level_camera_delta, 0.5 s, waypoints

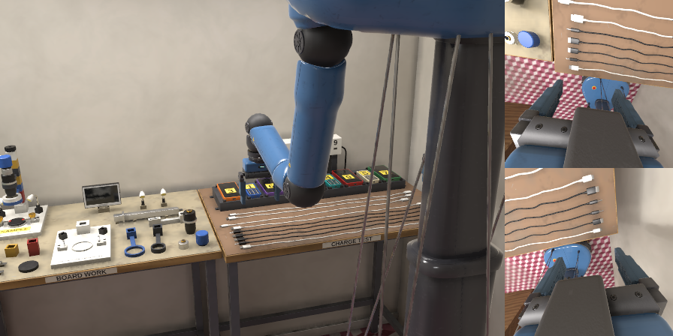R 593 628 1604, 0 100 0, 98 0 21, 94. L 7 628 1475, -1 100 1, 98 1 21, 94. Base. Camera 1608, -1 34 94, 100 3 0

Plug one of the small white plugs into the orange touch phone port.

R500500500 L500500500 B586500507
